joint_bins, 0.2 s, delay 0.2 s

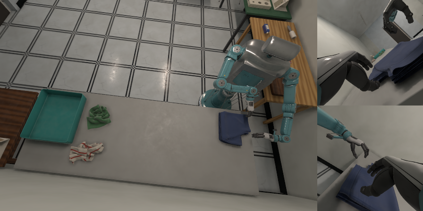R joints 73 4 -96 113 14 -85 97, 392 129 938, 17 25 -95, 93 28 23, 46, tips 15 16 124, 21 77 125, 4 77 125. L joints 43 37 -28 49 128 -75 -99, 552 267 887, 24 -63 -74, -27 69 -67, 48, tips 15 -16 124, 21 -79 125, 4 -80 125. Torso joints 324. Base. Camera 1213 -471 2195, -37 -12 -92, -44 89 6

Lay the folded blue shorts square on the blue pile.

128 128 128 128 128 128 128 123 128 128 128 128 128 128 128 128 128 113 130 129 136 146 129 117 102 128 128 128 128 130 128 128 130 128 128 128 128 128
